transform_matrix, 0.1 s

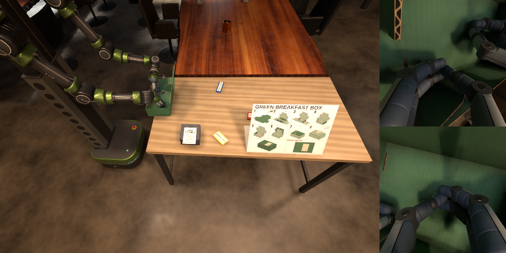R 595 -9 818, 31 27 -91, 39 -91 -14, 0, tips 0 -2 143, 12 2 144, -12 -3 141. L 534 72 832, 7 -58 -81, -3 -81 58, 0, tips 0 5 144, 12 -4 146, -12 -3 146. Base. Camera 938 -889 1817, -11 56 -82, 99 8 -7
right matrix: 0.867 0.387 0.314 0.595 0.307 -0.911 0.275 -0.009 0.392 -0.142 -0.909 0.818; gripper: 0.000; thumb: 0.000 -0.002 0.143; index: 0.012 0.002 0.144; middle: -0.012 -0.003 0.141
left matrix: 0.997 -0.027 0.066 0.534 0.017 -0.814 -0.580 0.072 0.069 0.580 -0.812 0.832; gripper: 0.000; thumb: 0.000 0.005 0.144; index: 0.012 -0.004 0.146; middle: -0.012 -0.003 0.146
base: 0.000 0.000 0.000

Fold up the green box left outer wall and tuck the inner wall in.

right matrix: 0.871 0.387 0.303 0.588 0.311 -0.911 0.270 -0.008 0.381 -0.141 -0.914 0.806; thumb: 0.000 0.017 0.132; index: 0.012 -0.011 0.137; middle: -0.012 -0.014 0.138
left matrix: 0.998 -0.051 -0.024 0.529 -0.057 -0.861 -0.505 0.066 0.005 0.505 -0.863 0.832; thumb: 0.000 0.004 0.144; middle: -0.012 -0.002 0.146
